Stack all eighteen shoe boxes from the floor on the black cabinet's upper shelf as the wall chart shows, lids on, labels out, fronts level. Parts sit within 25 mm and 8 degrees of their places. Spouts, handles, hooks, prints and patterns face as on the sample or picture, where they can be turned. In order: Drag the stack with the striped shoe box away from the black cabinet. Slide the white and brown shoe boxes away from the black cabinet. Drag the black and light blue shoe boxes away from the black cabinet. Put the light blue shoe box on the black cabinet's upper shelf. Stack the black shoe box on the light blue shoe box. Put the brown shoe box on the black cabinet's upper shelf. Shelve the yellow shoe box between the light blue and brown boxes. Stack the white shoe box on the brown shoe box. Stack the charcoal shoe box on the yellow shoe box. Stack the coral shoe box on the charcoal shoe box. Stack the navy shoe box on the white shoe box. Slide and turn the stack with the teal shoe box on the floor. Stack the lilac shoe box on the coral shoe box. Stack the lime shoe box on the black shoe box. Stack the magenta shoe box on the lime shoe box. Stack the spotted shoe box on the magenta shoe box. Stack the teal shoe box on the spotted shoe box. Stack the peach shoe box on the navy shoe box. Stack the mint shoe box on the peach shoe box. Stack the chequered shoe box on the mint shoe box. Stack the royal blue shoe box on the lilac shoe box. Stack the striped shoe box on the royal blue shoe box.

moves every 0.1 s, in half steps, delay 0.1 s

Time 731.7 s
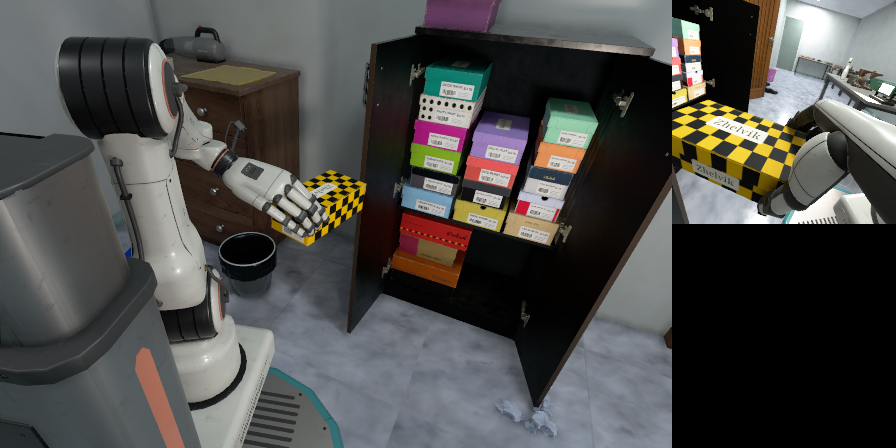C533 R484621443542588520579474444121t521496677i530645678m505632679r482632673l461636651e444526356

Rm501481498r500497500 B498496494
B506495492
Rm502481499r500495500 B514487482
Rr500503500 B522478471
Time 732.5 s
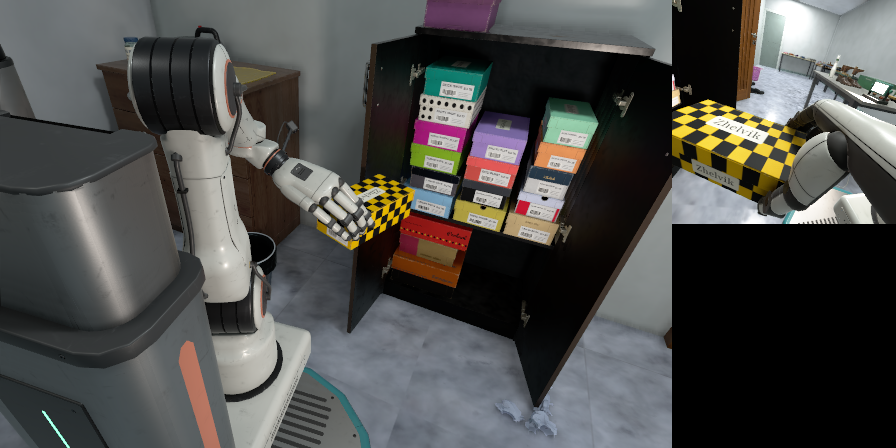C533 R514621444546588513570474433121t521496677i530645677m505633679r482635673l461636651e463526363

Rr500499500 B545453435
Rr500503500 B546452434
B545453436
Rr500499500 B543454437
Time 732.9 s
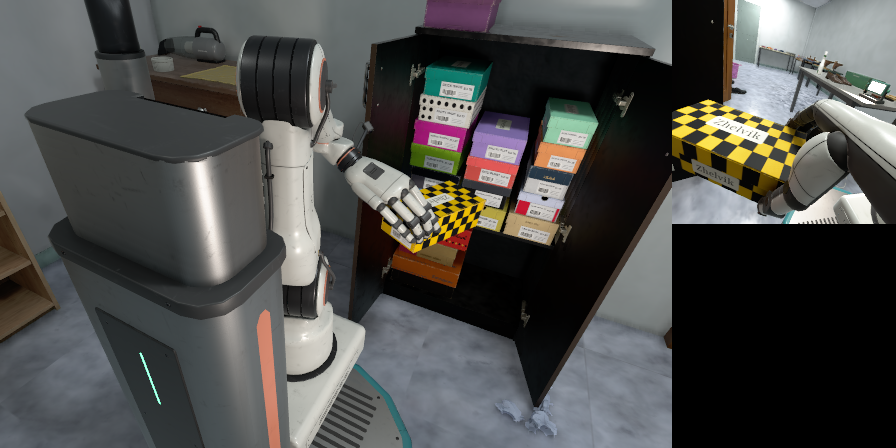C533 R555621443547588504556474421121t521496677i530645678m505633679r482633673l461636651e489526373

Rr500494500 B539459443
B535464450
Rr500503500 B531470458
B524476466
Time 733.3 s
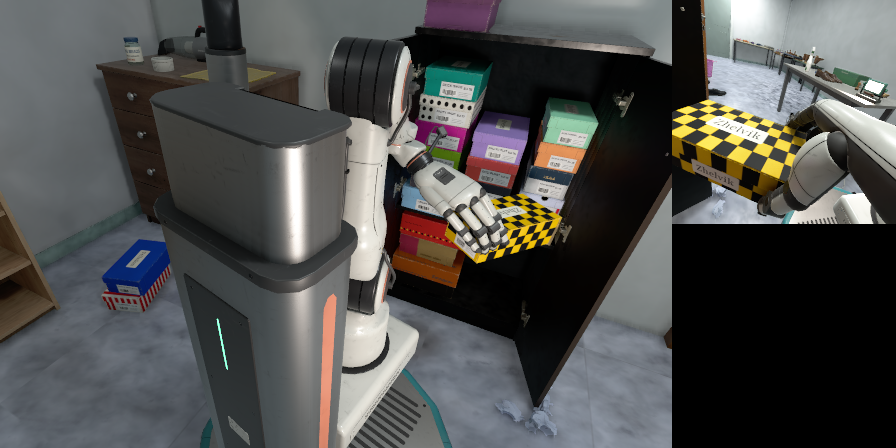C533 R591621435546588496541474413121t521496677i530645678m505632679r482632673l461636651e514526378

B517484476
Rr500494500 B508492488
hold
Rr500498500
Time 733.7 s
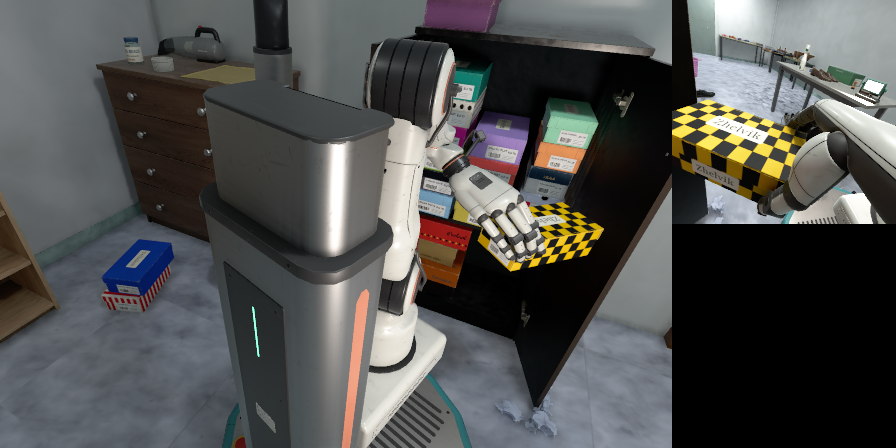C533 R607621429546589492535474410121t521496677i530645678m505633679r482634673l461636651e526526378

Rr500504500
hold
Rm501481499r500499500
Rr501494500
hold
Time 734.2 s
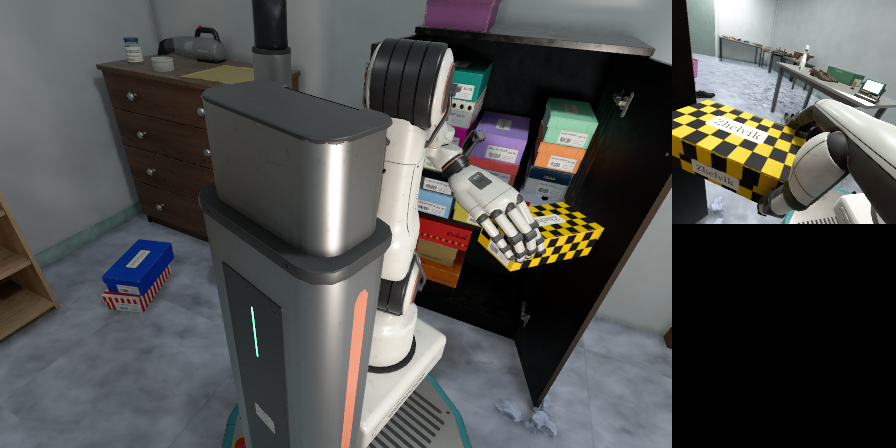C533 R606621429546588492535474410121t521496677i530645678m505633679r482635673l461636651e525526378

Rr500503500
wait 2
R507490503500496500500i498483504r500494500
R516476509500492500500
R528454516500486500500i498482504r500498500
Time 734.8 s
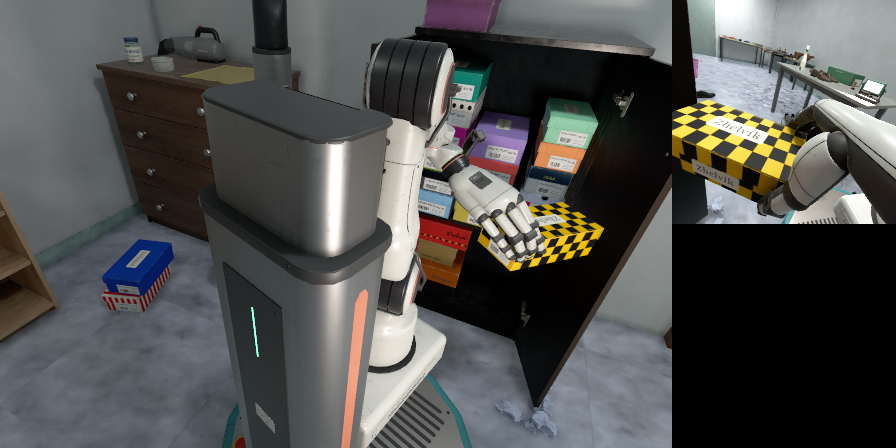C533 R607620430546588493536474410121t521496677i530646677m505632679r482634673l461636651e525526378

R540436523503480499500i498481504r500504500
R548422526503476499500
R551414529501474498500i498482504r501500500
R552406532499472497500r500494501
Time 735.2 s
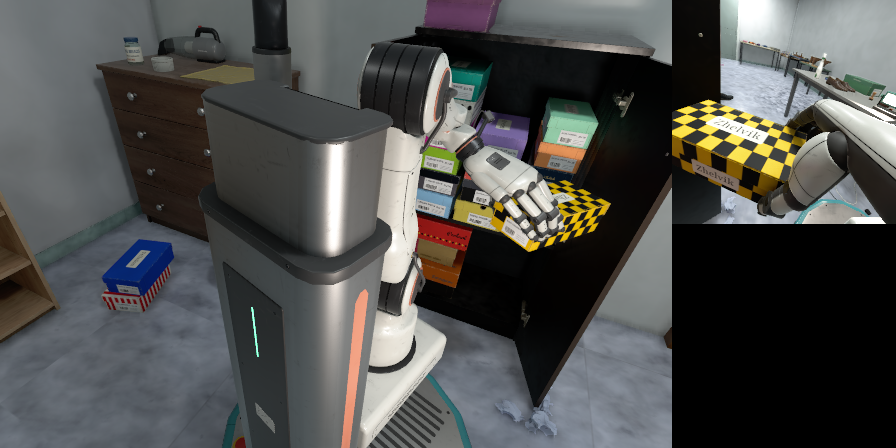C533 R615608435546589500548475416121t521496677i530645678m505632679r482635673l461636651e522527373

R549404533501470498500
R545404533501470496500r499500500
R542402534501470496500
R540402535501470496500
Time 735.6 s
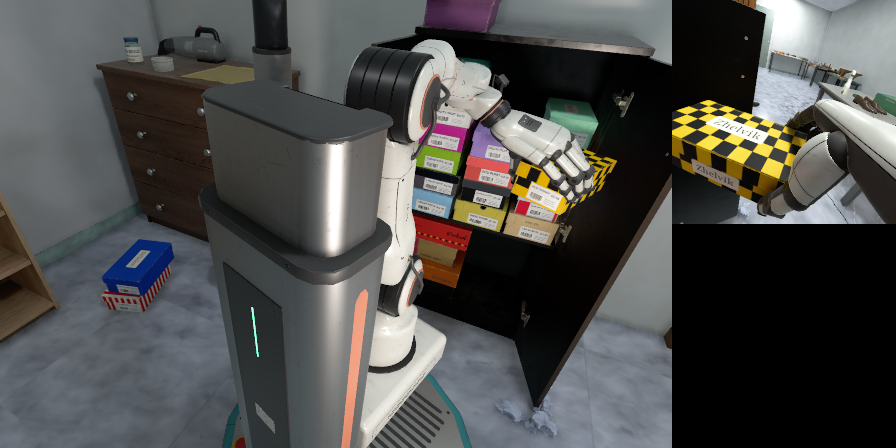C533 R626588443545589510565475429121t521496677i530645678m505632679r482632673l461636651e518528369

R537398537501468496500r501499500
R532404532501470498500
R527408530501472496500
R522422526503476497500
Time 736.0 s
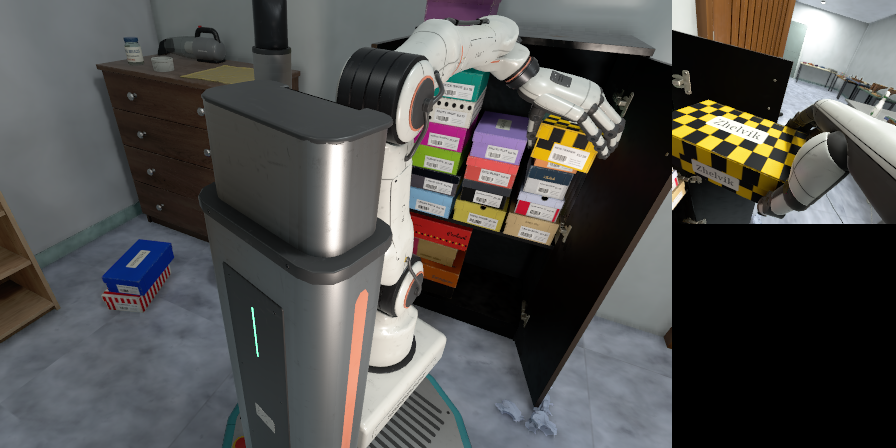C533 R634567451541589519580475445121t521496677i530646678m505632679r482633673l461636651e517528370

R514442519503482497500
R508464512501490496500r499500500
hold
R499498502
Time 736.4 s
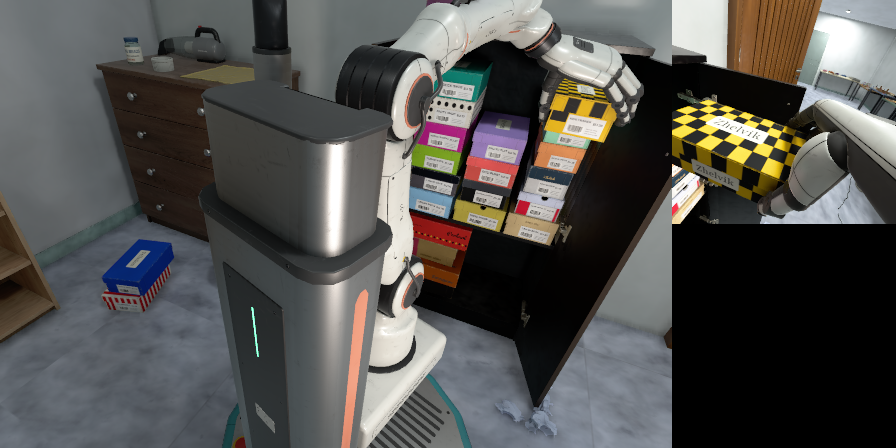C533 R637554455539589525587474457121t521496677i530646678m505632679r482633673l461636651e517528372

R500498500
hold
R503500503
R504500510503500499500
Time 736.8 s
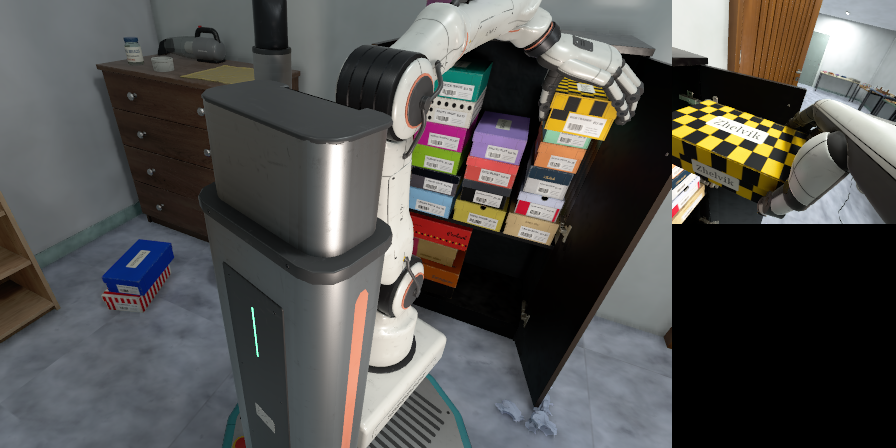C533 R637553456539588525586474457121t521496677i530646678m505632679r482633673l461636651e517528372

R509500521
R513500531
R520504542
R525504551
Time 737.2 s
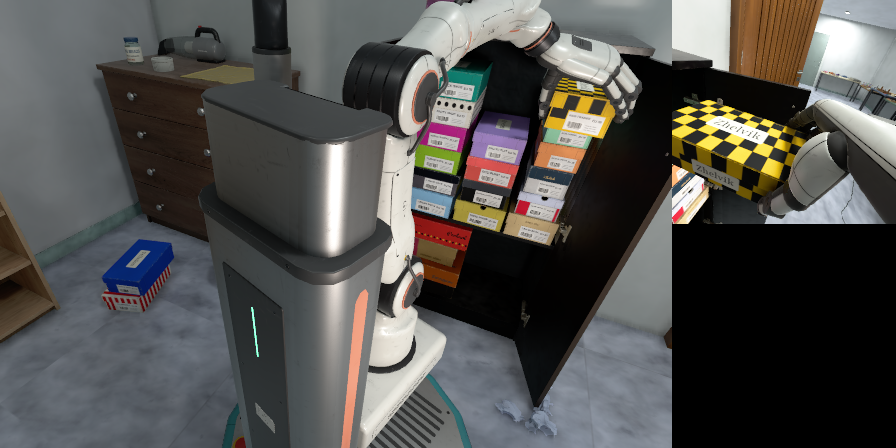C533 R639554460540588526586474457121t521496677i530646678m505632679r482633673l461636651e520527375

R529506557503500499500
R530508560
R531510562
R531508562
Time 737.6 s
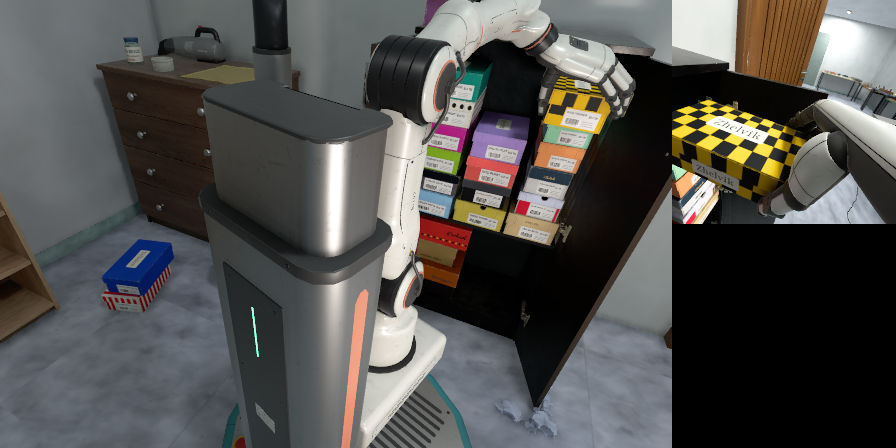C533 R645555472540588526586474456121t521496677i530646678m505632679r482633673l461636651e528526385

R529508561
R531508562
R530508560
R530506560
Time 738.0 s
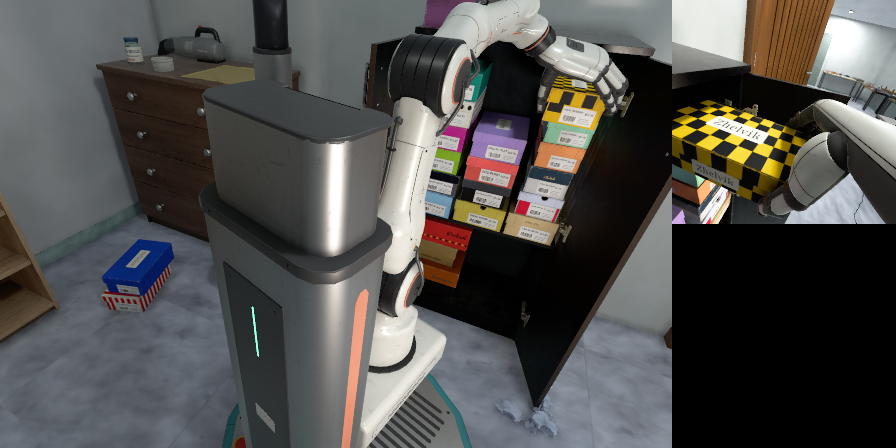C533 R652557486539588526586474456121t521496677i530646678m505632679r482633673l461636651e537527397

R528504554
R525504551
R522504546
R520504541
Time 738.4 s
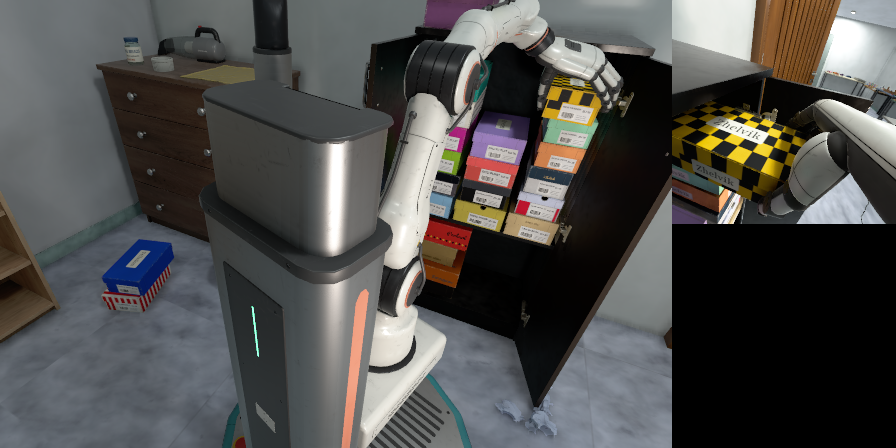C533 R658559499539588526586474456121t521496677i530646678m505632679r482633673l461636651e544531409

R517502537
R515504532
R511504522
R508504512t501539501m502482499r501499500
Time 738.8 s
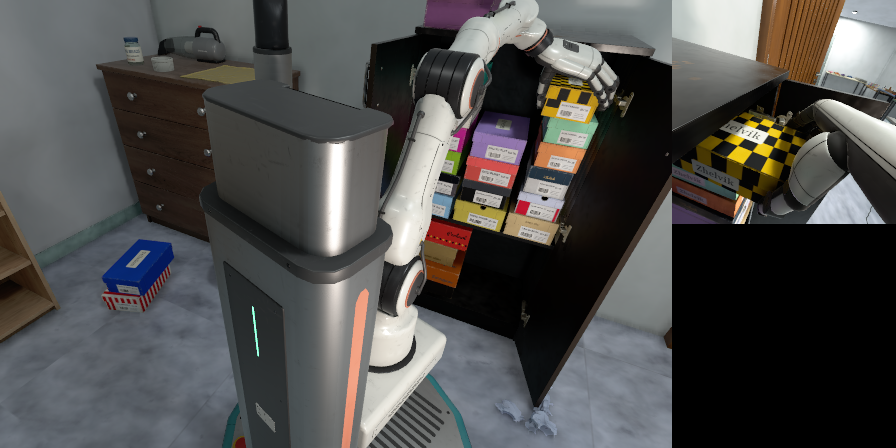C533 R662561508540588526586474456121t521496677i530646678m505632679r482633673l461636651e550534417

R504500506
hold
Rm502481499r500501500
hold
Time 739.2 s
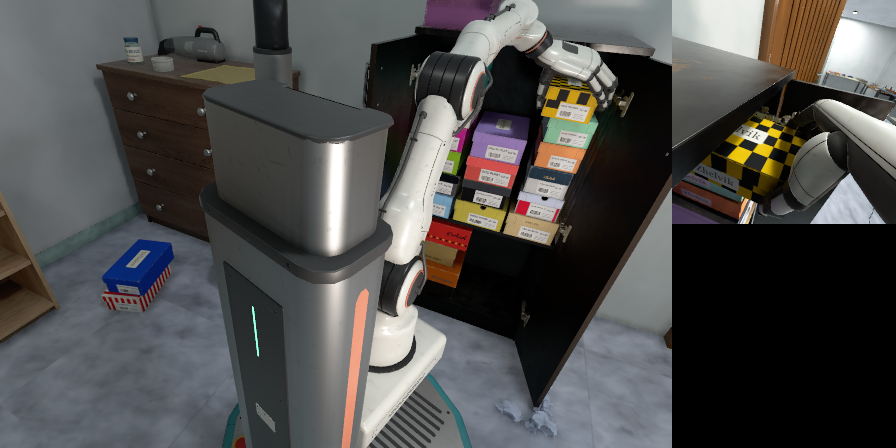C533 R664561510540588527586474456121t521495677i530645678m505632679r482633673l461636651e551535419

R499498497m502482499r500499500
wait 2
Rm502481499r500501500
R498498495
hold
R499496497i498483504m502482499r500498500
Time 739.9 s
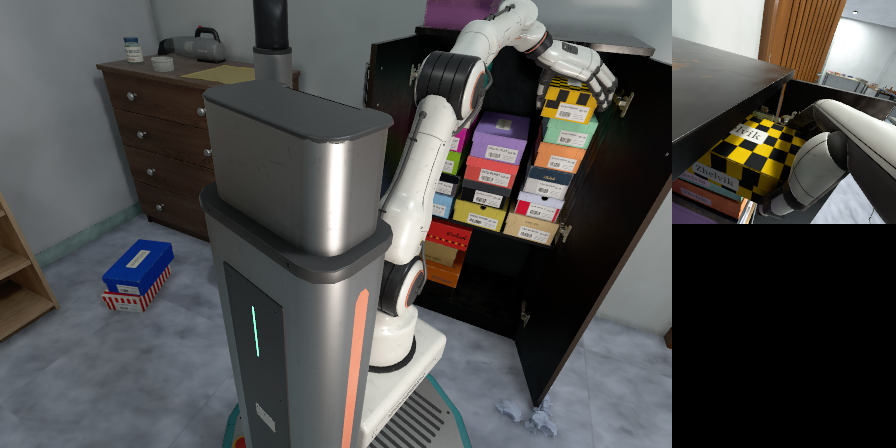C533 R663562510540588527586474456121t521495677i530645678m505632679r482634673l461636651e551535418

hold
hold
R499504497i498482504m502481498r500502500
R499508497
R501510498m502482499r500501500
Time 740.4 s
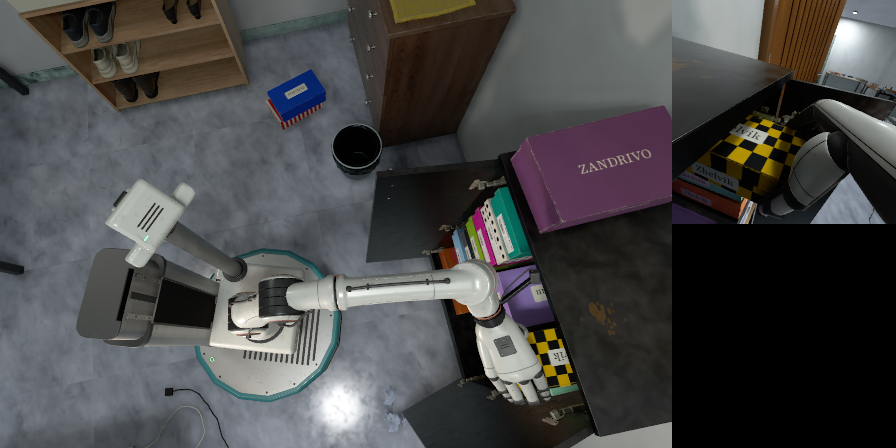C572 R597753244545588485518474405122t521495677i530646678m505632679r482633673l461636651e455726278

R499508498r500496500
R497508499
R497508499r500499500
R497510499r500504500
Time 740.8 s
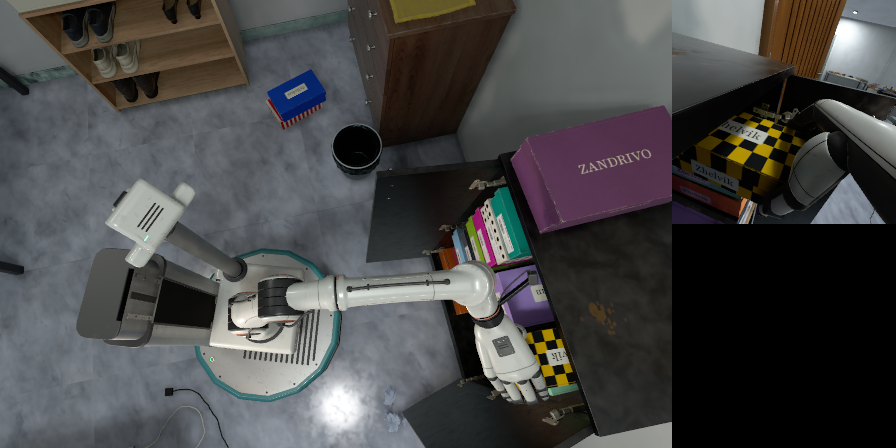C572 R597755244546588484518474405122t521495677i530646678m505632679r482632673l461636651e455726278

R498512501
R500496500r500499500
Rr500495500
hold
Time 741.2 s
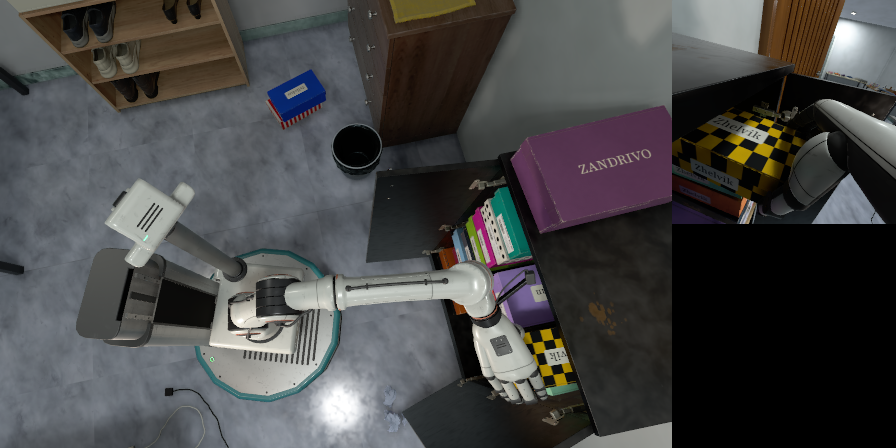C572 R597756244546587484517473405122t521495677i530646678m506632680r482635673l461636651e455725278

Rm501481498r500502500
hold
hold
R497498499501500502500t500520502i499491503m501491500r499500500
Rt501500500i500499500m501500500r500498500
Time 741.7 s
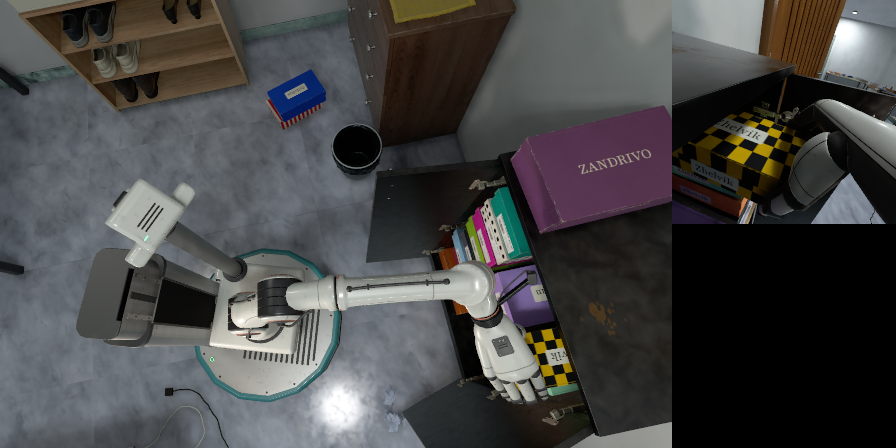C572 R597755244546588484518474405122t521495677i530646678m505632679r482634673l461636651e455726278

Rt500499500i500500501m500501500r500499500l500501500
Rt500499500i500501500m500502500r500501500l500502499
Rt500499501m500502500r500503500l500502499
Rt500499501i500501500m500503500r500504500l500503499
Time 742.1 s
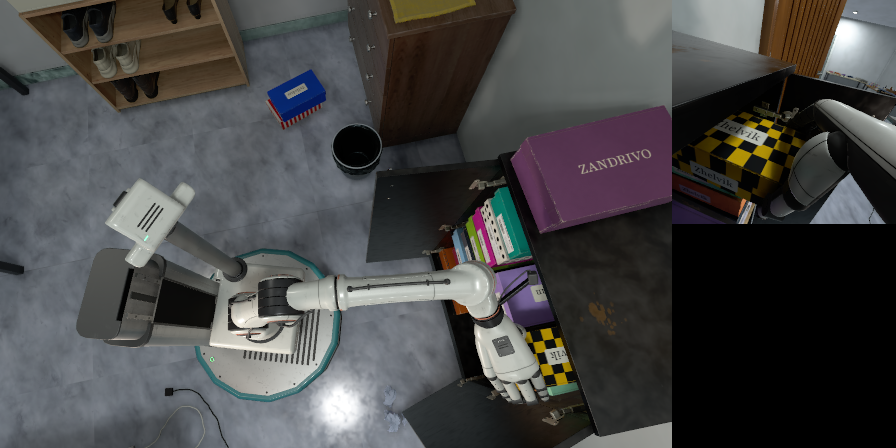C572 R597755244545588484518474405128t521492676i530649677m506634680r482634673l461637651e455726278

Rt500493499i499506497m500513500r500511500l500505498
Rt500491497i499510494m500517497r500513499l500508496
Rt501492497i499510493m500512497r500512499l500509495
Rt500497499i500507495
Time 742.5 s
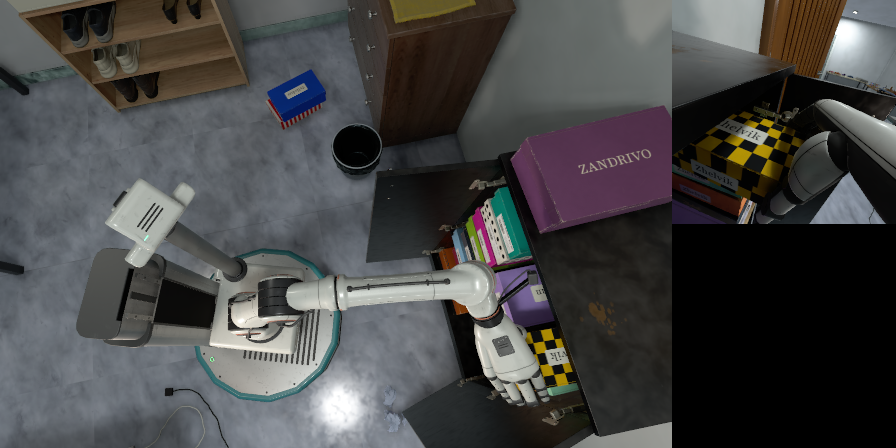C572 R597755244545588484518474405136t521483675i530654675m505647679r482645673l461643648e455726278

Rt500501500i500498501
Ri500493504
R497496499i500492504
R497490499i500494503
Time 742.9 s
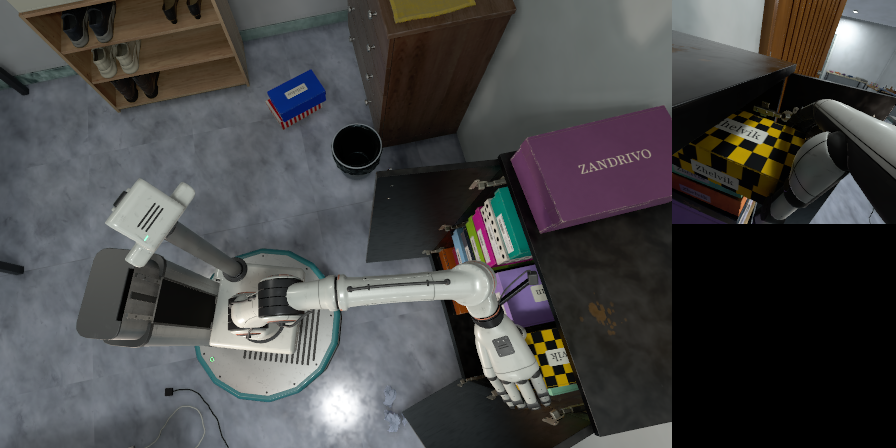C572 R597756244545588485518474405136t521482674i529657672m505651677r482651672l461649644e455726278

R497482499
R497472499
R492464498
R482460497
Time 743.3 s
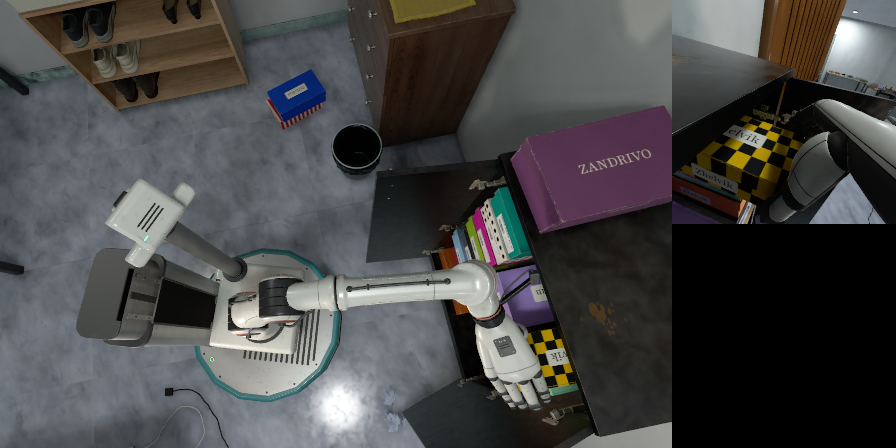C572 R597752244545588485518474405136t521482674i529651675m505651677r482651672l461649644e456726278

R471464494
R460474491501500497500
R454484490503500494500
R454492492507500489500
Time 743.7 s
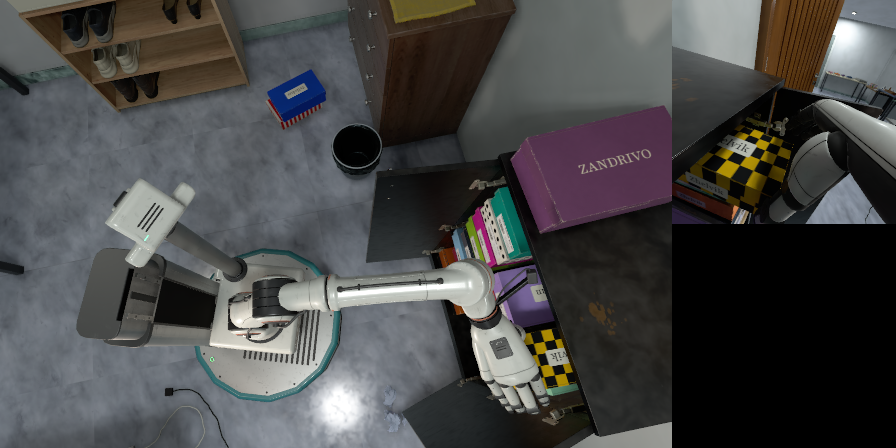C572 R591745243546588485518474405136t522482674i529651675m505651677r482651672l461649644e451724278

R458498495511500484500t500505502i500496502m500494501r501494501l500494503
R466502497517502478500t500510503i500491503m500488501r500489501l500490506
R471502498520502474500t500511502i500490502m500489501r500489500
R475502501520502472500i500491501m500489500r500488500l500497502
